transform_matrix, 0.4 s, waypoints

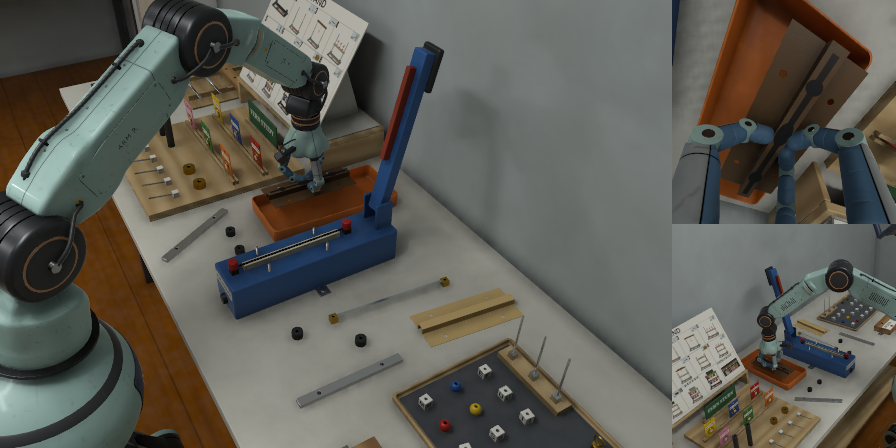R 531 270 58, -1 0 -100, 4 100 0, 12, tips 0 -21 132, 8 7 131, -7 7 131. Base. Camera 13 -769 863, 39 68 -62, 87 -49 0
matrix: -0.999 0.043 -0.006 0.531 0.043 0.999 0.004 0.270 0.007 0.004 -1.000 0.058; gripper: 0.012; thumb: 0.000 -0.021 0.132; index: 0.008 0.007 0.131; middle: -0.007 0.007 0.131
base: 0.000 0.000 0.000

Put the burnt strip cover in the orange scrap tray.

matrix: -0.999 0.043 -0.002 0.530 0.043 0.999 0.007 0.268 0.002 0.007 -1.000 0.054; gripper: 0.000; thumb: 0.000 -0.014 0.129; index: 0.005 0.003 0.128; middle: -0.003 0.002 0.127
